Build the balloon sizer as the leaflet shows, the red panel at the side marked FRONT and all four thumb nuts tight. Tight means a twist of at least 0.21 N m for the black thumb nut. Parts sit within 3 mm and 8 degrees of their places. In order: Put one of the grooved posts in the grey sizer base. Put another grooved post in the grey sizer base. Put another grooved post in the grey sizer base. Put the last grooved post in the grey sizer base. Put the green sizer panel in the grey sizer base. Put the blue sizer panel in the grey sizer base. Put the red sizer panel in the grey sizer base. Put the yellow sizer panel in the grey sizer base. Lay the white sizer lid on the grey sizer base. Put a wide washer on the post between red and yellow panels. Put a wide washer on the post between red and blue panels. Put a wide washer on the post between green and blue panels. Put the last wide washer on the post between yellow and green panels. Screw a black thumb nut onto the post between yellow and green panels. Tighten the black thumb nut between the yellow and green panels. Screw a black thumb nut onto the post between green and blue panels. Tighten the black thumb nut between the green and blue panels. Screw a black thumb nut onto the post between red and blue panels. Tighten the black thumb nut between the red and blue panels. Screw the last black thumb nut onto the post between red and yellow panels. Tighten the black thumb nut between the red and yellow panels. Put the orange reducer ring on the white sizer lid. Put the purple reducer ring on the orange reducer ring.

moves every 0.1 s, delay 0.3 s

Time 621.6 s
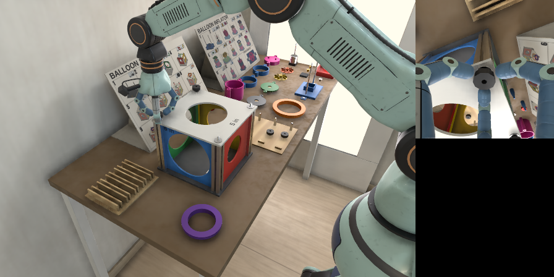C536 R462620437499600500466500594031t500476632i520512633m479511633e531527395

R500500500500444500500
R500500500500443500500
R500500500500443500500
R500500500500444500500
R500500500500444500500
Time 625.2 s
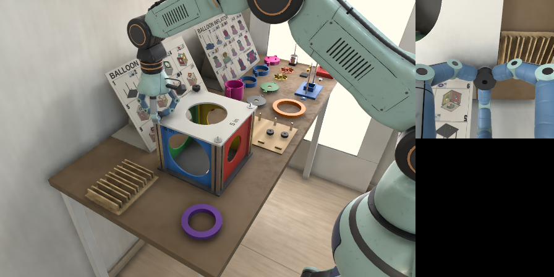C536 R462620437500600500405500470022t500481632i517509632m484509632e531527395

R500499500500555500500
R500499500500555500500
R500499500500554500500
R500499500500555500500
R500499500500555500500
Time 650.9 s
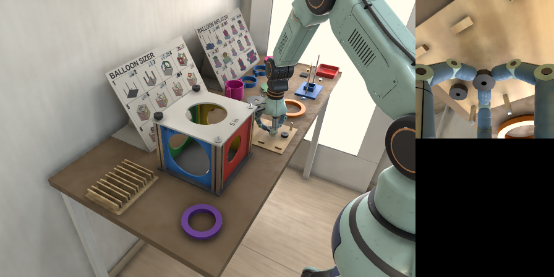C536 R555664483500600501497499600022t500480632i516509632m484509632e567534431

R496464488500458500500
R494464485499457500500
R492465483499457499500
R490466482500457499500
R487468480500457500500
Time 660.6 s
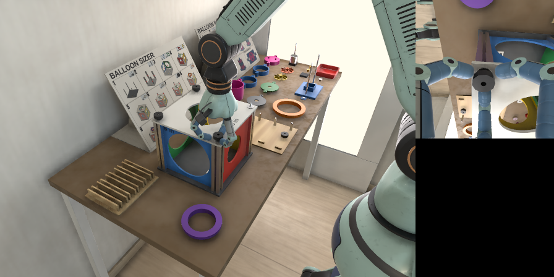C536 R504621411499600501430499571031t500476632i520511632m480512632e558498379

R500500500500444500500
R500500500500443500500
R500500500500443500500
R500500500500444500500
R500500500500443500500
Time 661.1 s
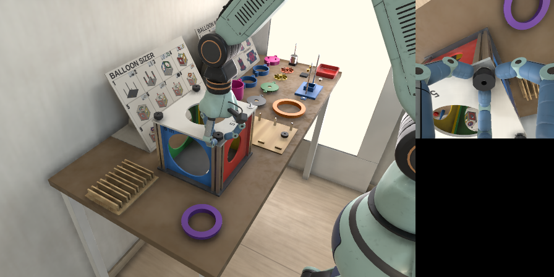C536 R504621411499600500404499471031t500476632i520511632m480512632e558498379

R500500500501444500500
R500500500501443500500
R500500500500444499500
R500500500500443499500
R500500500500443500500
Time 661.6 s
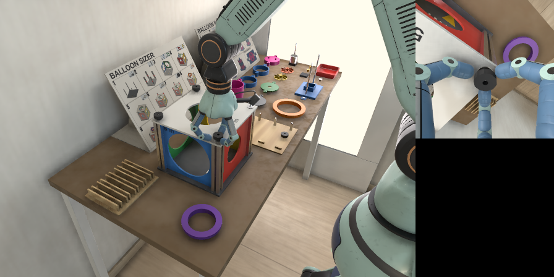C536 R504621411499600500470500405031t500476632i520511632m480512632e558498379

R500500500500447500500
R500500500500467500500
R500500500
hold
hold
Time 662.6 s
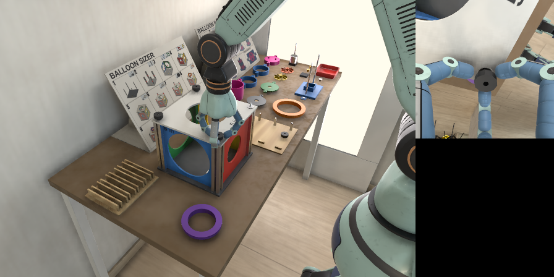C536 R504621411499600501575501433029t500477632i520511632m480511632e558498379

R501500500500541500500t500502497i494497496m506496496
R501500500500549500500t500504496i491496494m509495494
R500500500500552500500t500505497i491496495
R500499500500554500500
R500499500500555501500m507496496
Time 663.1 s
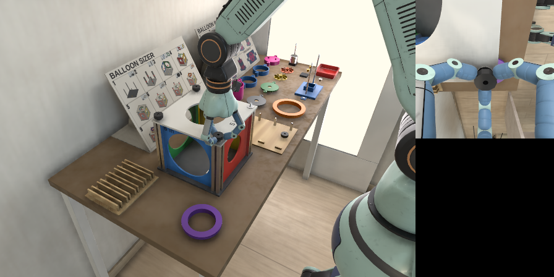C536 R504621411499600500538501408023t500481632i518509632m483510632e558498379

R500499500500554501500
R500499500500555500500
R500499500500555500500
R500499500500554500500
R500499500500555500500
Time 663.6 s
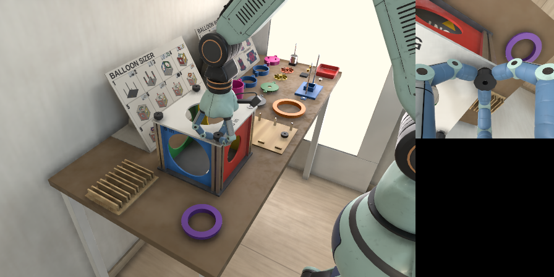C536 R504621411499600500432500426022t500481632i517509632m484509632e558498379

R500499500500555500500
R500499500500554500500
R500499500500555500500
R499499500500555501500
R499499500500555501500
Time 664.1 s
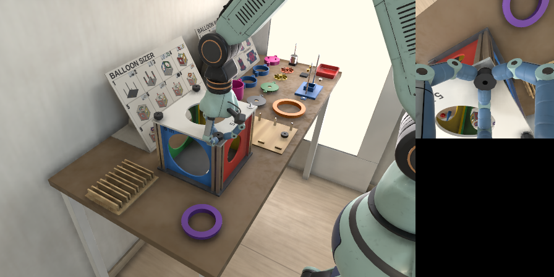C536 R504621411499600501402499521022t500481632i517509632m484509632e558498379

R500499500500555500500
R500499500500555500500
R500499500500555500500
R500499500500554500500
R500499500500554500500
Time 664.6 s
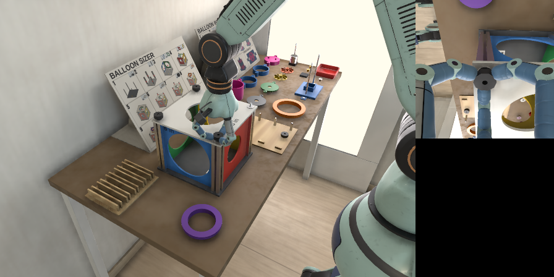C536 R504621411499600501459499591022t500481632i517509632m483509632e558498379

R500499501500555501500
R500499501500554501500
R500499500500555500500
R500499500500555500500
R500499500500555500500
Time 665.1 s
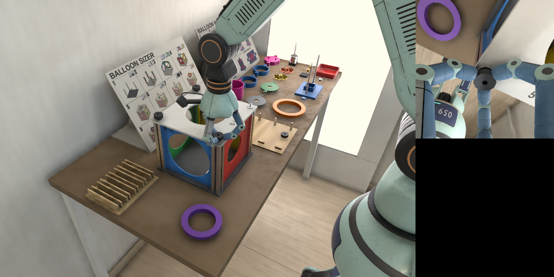C536 R504621411499600500559500581022t500481632i517509632m483509632e558498379

R500499500500555500500
R500499501500550500500
R500499501500531500500t500505497i492496495m507497497
R500499500500511500500
hold
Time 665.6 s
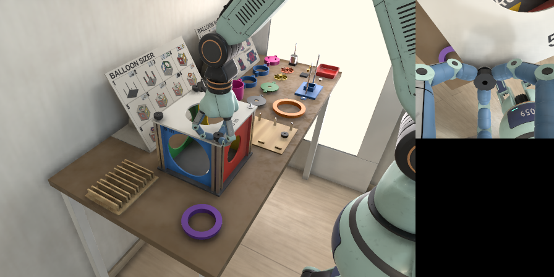C536 R504621411499600500599501489022t500481632i517509632m483509632e558498379

Rt500503498i495497497m505499498
hold
hold
R500499500500497500500t500502499i497499498m502499499
R500499500500493500500t500501500i499500500m500499500
R500499500500481500500t500498500i502501500m498501500
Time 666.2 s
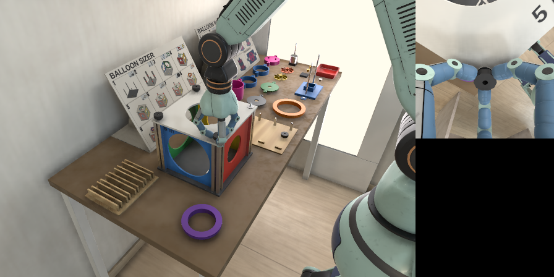C536 R504621411499600500593501463022t500481632i517509632m483509632e558498379

R501500500500468500500t500496500i503501500m497502500
R501500500500456500500
R500500501500448500500
R500500500500444500500i501501500m499501500
R500500500500443500500
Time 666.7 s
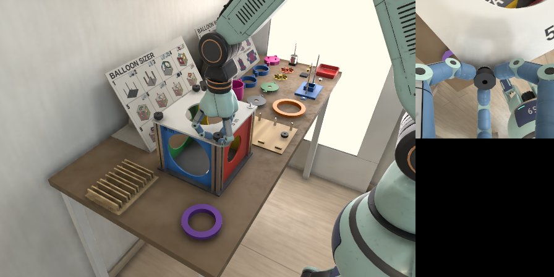C536 R504621411499600500600501499028t500478632i519510633m480510633e558498379

R500500500500443500500
R500500500500444500500m500501500
R500500500500443500500
R500500500500444500500
R500500500500444500500
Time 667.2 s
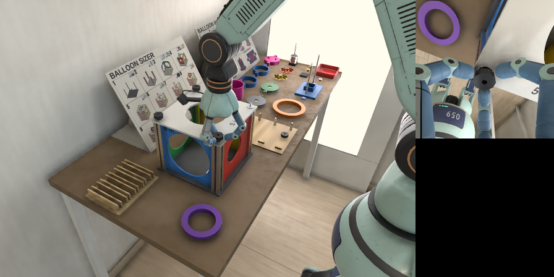C536 R504621411499600500540500592031t500477632i520511633m479511633e558498379

R500500500500444500500
R500500500500443500500
R500500500500444500500
R500500500500444499500
R500500500501444499500
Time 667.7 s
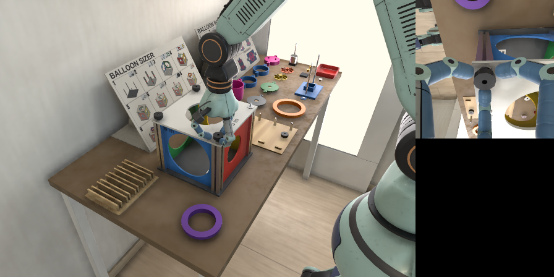C536 R504621411499600500446499584031t500477632i520511633m479512633e558498379

R500500500500443500500
R500500500500444500500
R500500500500443500500
R500500500500444500500
R500500500500444500500
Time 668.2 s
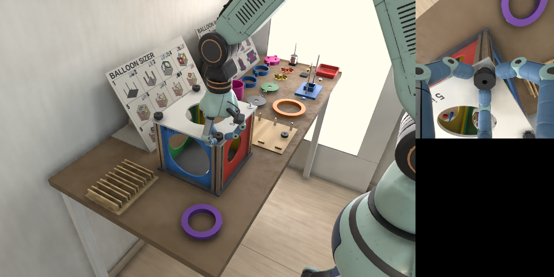C536 R504621411499600500400499492031t500477632i520511633m479512633e558498379

R500500500500443500500
R500500500500443500500
R500500500500444500500
R500500500501444500500
R500500500501444500500
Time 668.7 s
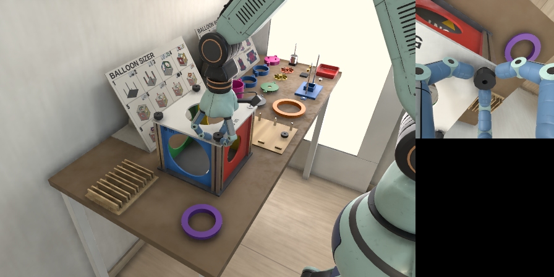C536 R504621411499600500461500408031t500477632i520511633m479512633e558498379

R500500500500443500500
R500500500500448499500
R500500500500468500500
R500500500500489500500
hold
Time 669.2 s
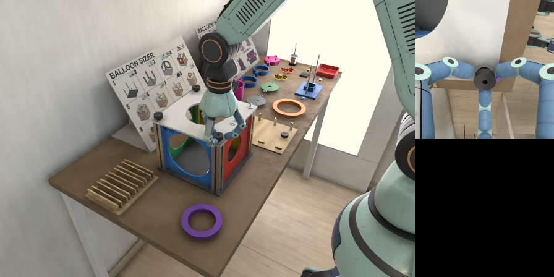C536 R504621411499600500569501427031t500477632i520511633m479512633e558498379

hold
R500500500500502500500t500505500i496498500m504497500
R500500500500504500500
R499500500500510500500i496498500m504497500
R499500500500517500500t500499500i499500500
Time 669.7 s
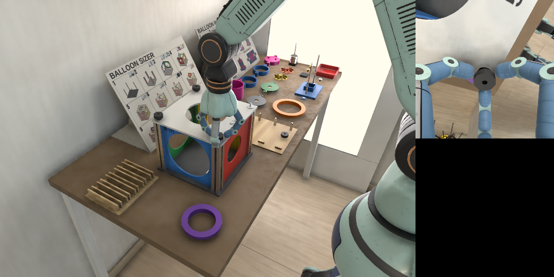C536 R504621411499600500575501434031t500477632i520511633m479512633e558498379

R500501500500529500500t500501499i496498498m504498498
R500501500500541500500t500504497i492496495m507496495
R500500500500549500500t500506497i490495494m509494494
R500500501500553500500m508494494
R499500501500555500500i492496495m507494495
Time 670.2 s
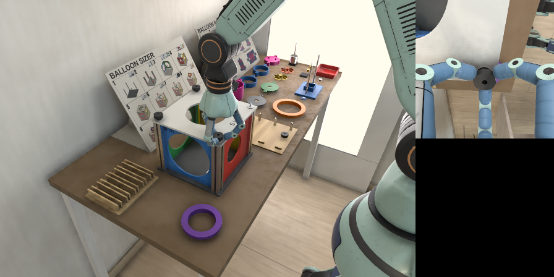C536 R504621411499600500547501411023t500480632i517510633m484511633e558498379

R499499501500554500500
R500499501500554500500
R500500501500554500500
R500499501500554500500
R500499500500555500500
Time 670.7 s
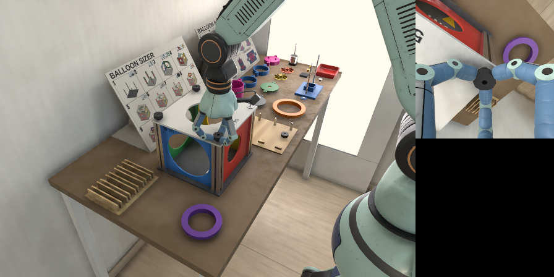C536 R504621411499600500441500420021t500481632i516509632m484510632e558498379

R500500500500555500500
R500499501500554501500
R500499500500555501500
R500499500500555500500
R500499500500554500500
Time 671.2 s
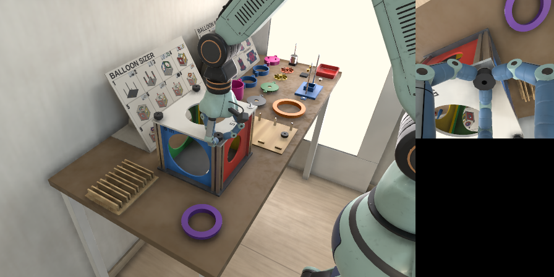C536 R504621411499600500401499510021t500481632i517509632m485510632e558498379

R500499500500554500500
R500499500500555500500
R500499500500555500500
R500499500500555501500
R500499500500555501500t500505496m506493495
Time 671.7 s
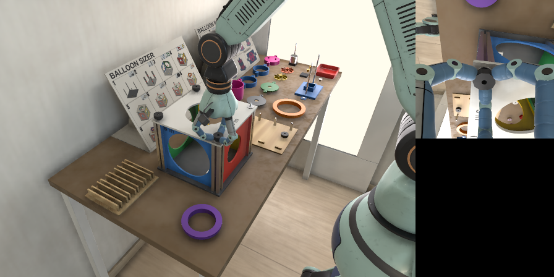C536 R504621411499600500459499591021t500481632i516509632m484510632e558498379

R500499500500554500500
R500499500500555500500
R500499500500555500500
R499499499500555500500
R499499499500555500500
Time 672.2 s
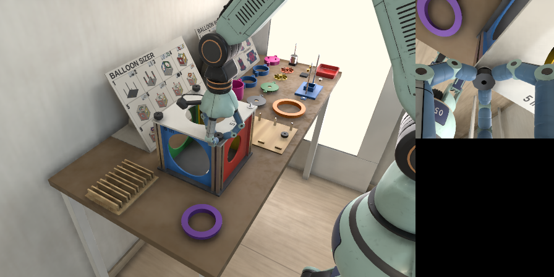C536 R504621411499600500550500587021t500481631i516509632m484509632e558498379

R499499500500555500500
R499499500500554500500
R499499500500551500500
R499499500500531500500t500505497i494495495m507494495
R499499500501511500500
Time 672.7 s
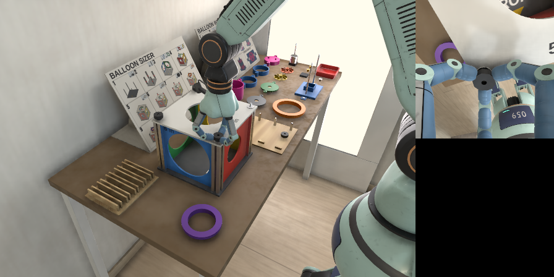C536 R504621411499600500600501500021t500481631i516509632m484509632e558498379

hold
R499499500500500500500
hold
R499499501500499500500t500504498i495496497m505495497
R499499501500497500500t500501499i498499499m502498499
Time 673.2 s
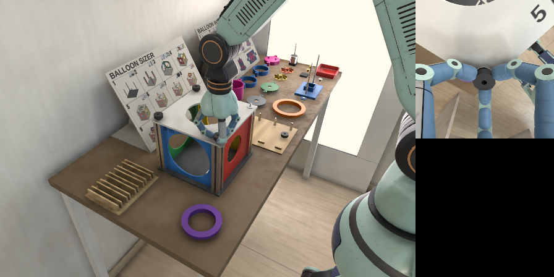C536 R504621411499600501592501462022t500481631i516509632m484510632e558498379

R499499500500493500500t500499500i501501500m499500500
R499499500500481500500t500497500i503501500m497501500
R499499500500467500500t500497500i503501500m497502500
R500500500500455500500
R500500500500447500500
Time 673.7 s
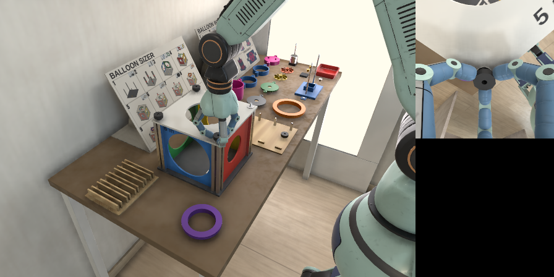C536 R504621411499600500595501470024t500480632i517511633m483510633e558498379

R500500500500444500500i501501500
R500500500500444500500t500499501m499500500
R501500500500443500500
R501500500500444500500
R500500500500443500500
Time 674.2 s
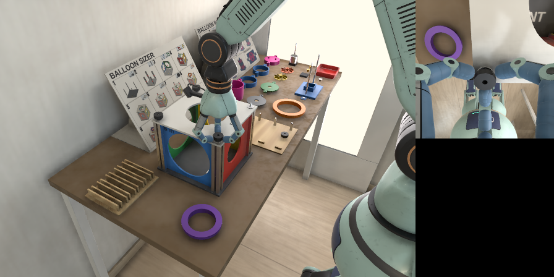C536 R504621411499600500574501567030t500477632i520512632m480512633e558498379

R500500500500444500500
R500500500500444500500
R500500500500443500500
R500500500501443500500
R500500500501444500500
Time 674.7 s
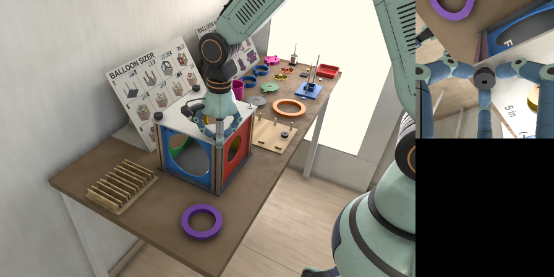C536 R504621411499600500487500599031t500476632i520512632m479512633e558498379

R500500500500444499500
R500500500500444499500
R499500500500443500500
R500500500500443500500
R500500500500443500500
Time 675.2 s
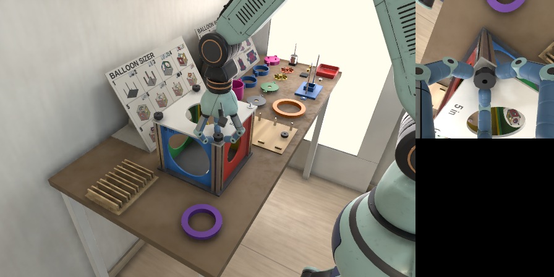C536 R504621411499600501403499525031t500476632i520512632m479512633e558498379

R500500500500443499500
R500500500500443499500
R500500500500444500500
R500500500500443500500
R500500500500443500500
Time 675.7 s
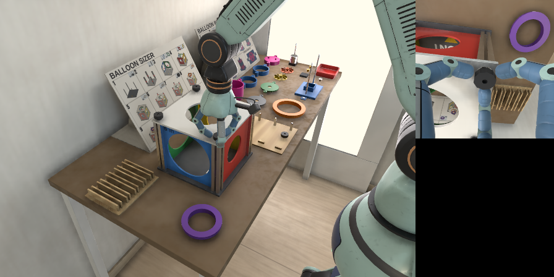C536 R504621411500600500433500426031t500476632i520512632m479512633e558498379

R500500500500443500500
R500500500500444500500
R500500500500444500500
R500500500500447500500
R500500500500467500500
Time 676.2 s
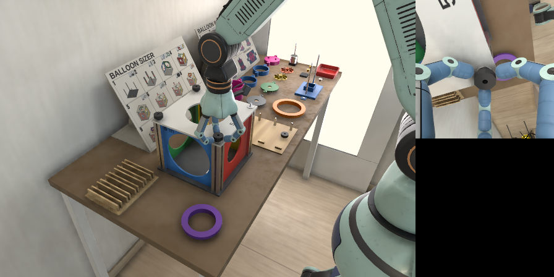C536 R504621411499600500534501406031t500476632i520512632m479512633e558498379

hold
hold
R500500500500500500500
hold
Rt500505500i496497500m505497500
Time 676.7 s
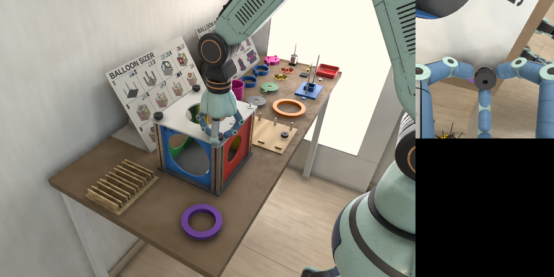C536 R504621411499600500576501435031t500476632i520512632m479512633e558498379

R500500500500502500500
R500501501500504500500t500505500i496497500
R500501501500510500500t500499500i499500500m501500500
R500501500500517500500t500501498i496498497m504498497
R500501500500529500500t500504497i493496495m507495495
R500500500500541500500t500506496i491496494m509494493
R500500500500549500500t500505497m508494494
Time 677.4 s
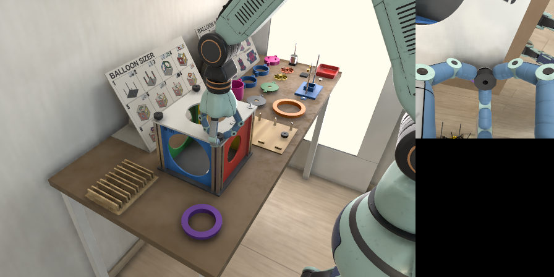C536 R504621411499600500565501424024t500480632i517509633m483511633e558498379

R499500500500552500500i492497496m508494495
R499499500500555500500t500504498
R499499500500555500500
R500499500500554500500i491498495
R500499501500555500500
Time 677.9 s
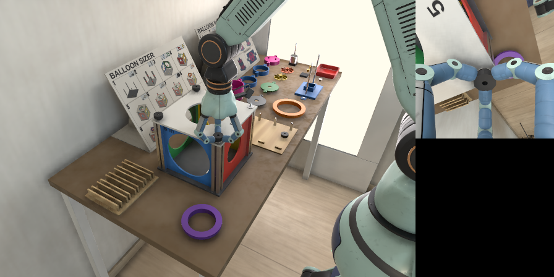C536 R504621411499600500479500402021t500481631i517508632m484510632e558498379

R499500501500554500500
R499499500500555500500
R500499501500555500500
R500500501500555500500
R500499500500555500500
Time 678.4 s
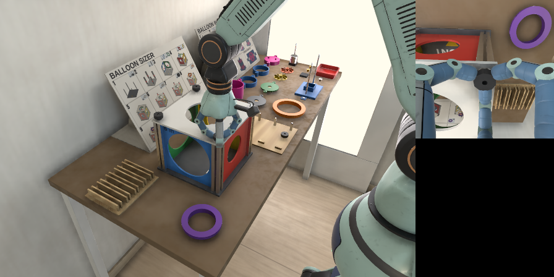C536 R504621411499600500405499468021t500481631i517508631m484510632e558498379

R500499501500555500500
R500499501500555500500
R500499500500554500500
R500499500500554501500
R500499501500555501500
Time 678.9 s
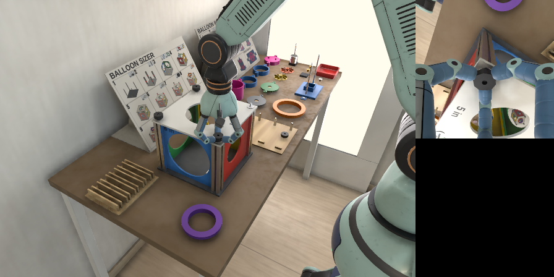C536 R504621411500600501426499567021t500481632i517508631m484510632e558498379

R500499501500555500500
R500499500500555500500i491499496
R500499500500555500500
R500499500500554500500
R500499500500555500500
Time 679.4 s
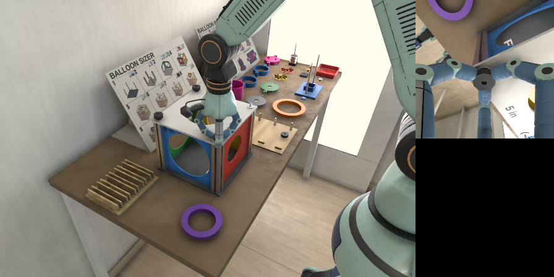C536 R504621411499600501521500598021t500480632i517508631m484509632e558498379

R500499500500555500500
R500499500500555500500
R500499500500554500500
R500499500501554500500
R500499500501551500500
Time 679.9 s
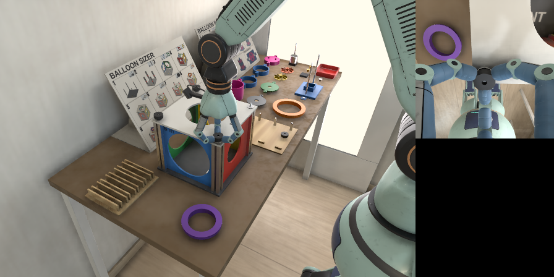C536 R504621411500600500591500541021t500481632i516508632m484509632e558498379

R499499500500532500500
hold
hold
hold
R500499500500498500500t500502499i496499498m504497497
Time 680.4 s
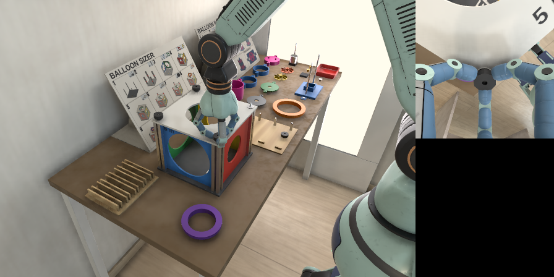C536 R504621411499600500593501463021t500481631i516509632m484510632e558498379

R500499500500493500500t500499500i499500500m501500500
R500499500500481500500t500498500i502501500m498501500
R500500500500468500500t500496500i503502500m497502500
R500500500500456500500
R500500500500447500500t500499500
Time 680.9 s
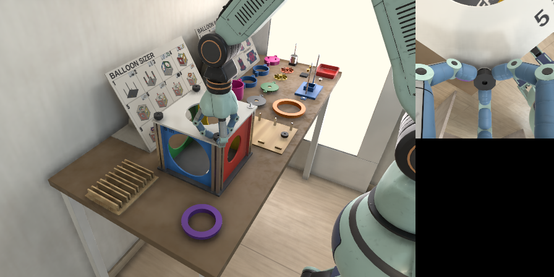C536 R504621411499600500596501471024t500480632i517509632m483510633e558498379

R500500500500444500500i501500500
R500500500500444500500t500499500i501501500
R500500500500443500500i501501500m499500500
R500500500500444500500t500499501
R500500500500443500500
